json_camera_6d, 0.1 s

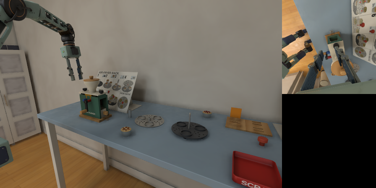R -405 -109 919, 16 97 15, 53 -22 82, 42. Base. Camera 373, -2 -97 -25
{"arm": {"position": [-0.405, -0.109, 0.919], "rotation": [-0.835, 0.054, 0.548, 0.526, -0.217, 0.822], "gripper": 0.042}, "base": [0.000, 0.000, 0.000]}

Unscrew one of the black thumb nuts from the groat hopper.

{"arm": {"position": [-0.384, -0.090, 0.939], "rotation": [-0.816, 0.135, 0.562, 0.528, -0.221, 0.820], "gripper": 0.042}, "base": [0.000, 0.000, 0.000]}
